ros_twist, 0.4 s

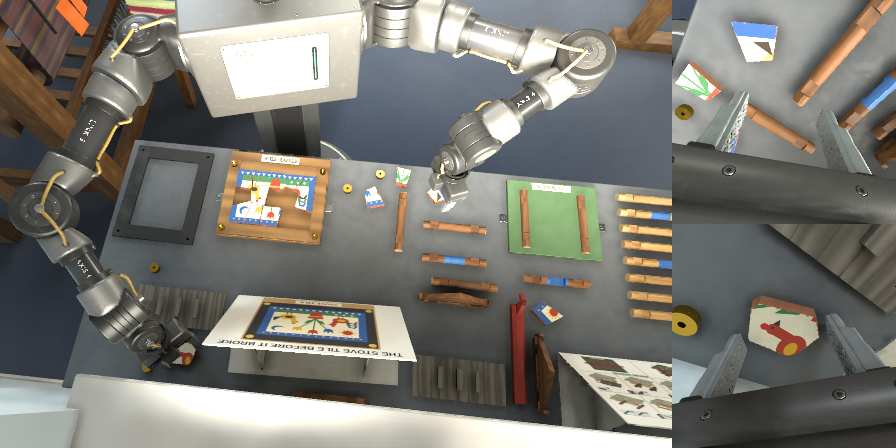R 634 -348 23, 18 11 -98, -51 86 0, 78. L 365 356 123, 0 0 -100, 99 12 0, 67. Base. Camera 788 3 1179, -34 7 -94, 17 99 1

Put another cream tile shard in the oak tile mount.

right_twist: {linear: {x: 0.000, y: 0.000, z: -0.001}, angular: {x: 0.00, y: 0.00, z: 0.00}}
right_gripper: {position: 0.056}
left_twist: {linear: {x: 0.000, y: 0.000, z: 0.000}, angular: {x: 0.00, y: 0.00, z: 0.00}}
left_gripper: {position: 0.067}
cmd_vel: {linear: {x: 0.000, y: 0.000}, angular: {z: 0.000}}
